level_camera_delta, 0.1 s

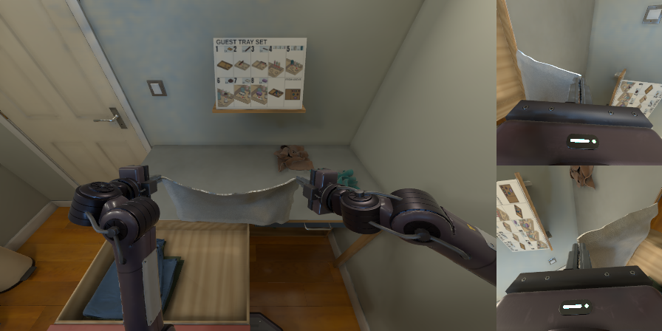R 166 389 350, -27 48 83, 0 87 -50, 2. L -290 389 353, 0 57 82, 1 -82 57, 3. Base. Head 0 43. Camera 1515, 0 68 73, 100 0 0

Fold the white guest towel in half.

R500500500500500500498 L500500500500500500497 B500500500
